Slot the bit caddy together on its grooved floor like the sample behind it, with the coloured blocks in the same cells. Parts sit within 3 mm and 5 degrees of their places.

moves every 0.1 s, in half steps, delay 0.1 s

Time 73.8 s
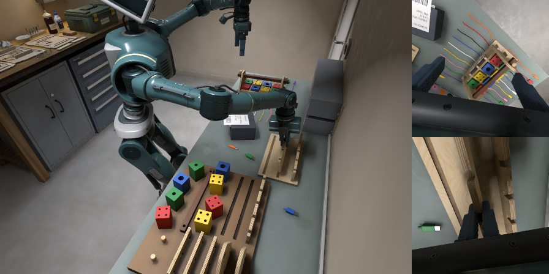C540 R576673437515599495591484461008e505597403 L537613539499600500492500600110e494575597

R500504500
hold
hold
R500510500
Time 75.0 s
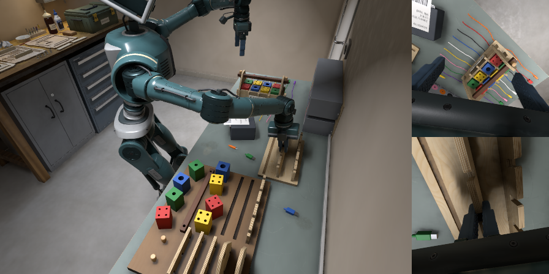C540 R576679437515599495591484461008e506600404 L537613539499600500492500600110e494575597

R499504499497498503500
R497506500
R496504501501500504500
R497504500504500513500
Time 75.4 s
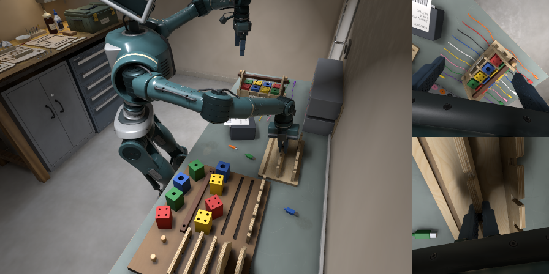C540 R575680437514599494591485462008e506601404 L537613539499600500492500600110e494575597

R503506500506500519500
R504512499506500519500
R504516499507500513500
R501512499504500507500
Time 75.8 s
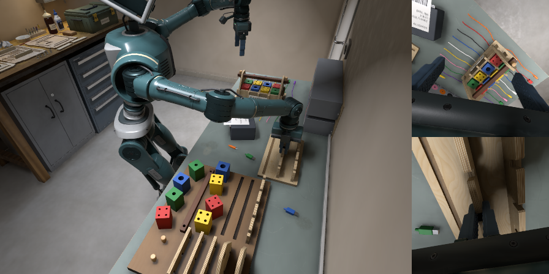C540 R576681436502600499592498462008e508603409 L537613539499600500492500600110e494575597

hold
hold
R500506500
R500502500500500500525
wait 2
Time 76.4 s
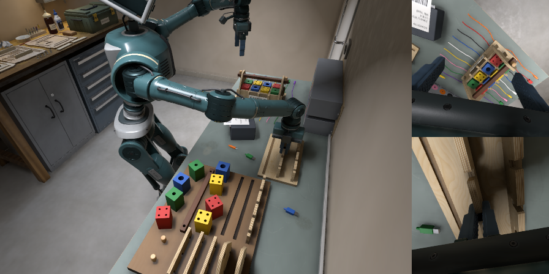C540 R576681436500600500592500462010e509604410 L537613539499600500492500600110e494575597

hold
hold
hold
R500496500
